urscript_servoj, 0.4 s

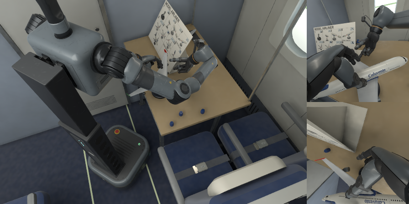R joints 17 50 -20 66 -87 91 -127, 474 -257 981, -41 88 -24, 25 -14 -96, 68, tips 17 -12 122, 29 101 125, 6 44 76, -13 40 67. L joints 35 9 -85 112 -11 -86 106, 343 -216 1042, 6 -42 -90, -100 3 -8, 56, tips 17 -10 124, 27 -83 125, 6 -83 124, -13 -40 66. Torso joints 814. Base. Camera -320 -660 1939, 44 33 -84, 52 -85 -6
servoj([0.2996, 0.8768, -0.3419, 1.1547, -1.5245, 1.5906, -2.2121]) # right
rq_move(74) # right
set_thumb([0.017, -0.012, 0.122]) # right
set_index([0.029, 0.101, 0.125]) # right
set_middle([0.006, 0.044, 0.076]) # right
set_ring([-0.013, 0.040, 0.067]) # right
servoj([0.6147, 0.1536, -1.4872, 1.9533, -0.1846, -1.4961, 1.8553]) # left
rq_move(105) # left
set_thumb([0.017, -0.010, 0.124]) # left
set_index([0.027, -0.083, 0.125]) # left
set_middle([0.006, -0.083, 0.124]) # left
set_ring([-0.013, -0.040, 0.066]) # left
set_torso([0.814])
set_base([0.000, 0.000, 0.0000])

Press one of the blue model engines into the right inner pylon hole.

servoj([0.3051, 0.8984, -0.3296, 1.1662, -1.5046, 1.6180, -2.1656]) # right
rq_move(102) # right
set_thumb([0.017, 0.000, 0.124]) # right
set_index([0.028, 0.097, 0.125]) # right
set_middle([0.006, 0.043, 0.075]) # right
set_ring([-0.013, 0.040, 0.066]) # right
set_base([0.000, 0.000, 0.0002])
